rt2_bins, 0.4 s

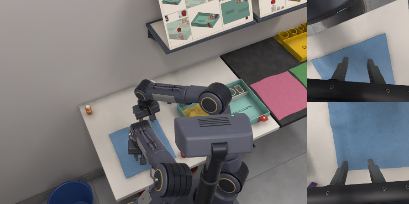R 471 -24 86, 0 0 -100, 1 100 0, 43. L 308 69 85, 4 1 -100, 44 90 2, 41. Base. Camera -293 269 1274, 57 -24 -79, -42 -91 -2

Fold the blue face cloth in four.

0 150 152 124 128 128 128 156 127 110 125 127 132 181 161 128 128 128
